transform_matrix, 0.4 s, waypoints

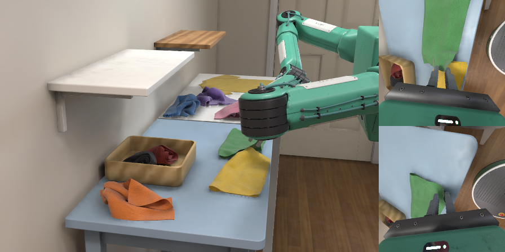R 422 -143 826, 39 19 -90, -82 -37 -44, 16. L 440 91 866, 48 -6 -87, -87 10 -49, 17. Base. Camera 376 1408 1328, 19 -93 -31, -98 -21 1
right matrix: 0.412 -0.821 0.395 0.422 -0.911 -0.365 0.192 -0.143 -0.013 -0.439 -0.899 0.826; gripper: 0.016
left matrix: -0.115 -0.868 0.482 0.440 -0.993 0.101 -0.056 0.091 0.000 -0.485 -0.874 0.866; gripper: 0.017
base: 0.000 0.000 0.000

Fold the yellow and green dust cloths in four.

right matrix: 0.456 -0.846 0.274 0.411 -0.890 -0.429 0.157 -0.147 -0.015 -0.316 -0.949 0.850
left matrix: -0.010 -0.930 0.366 0.428 -1.000 0.009 -0.003 0.093 -0.001 -0.366 -0.931 0.892
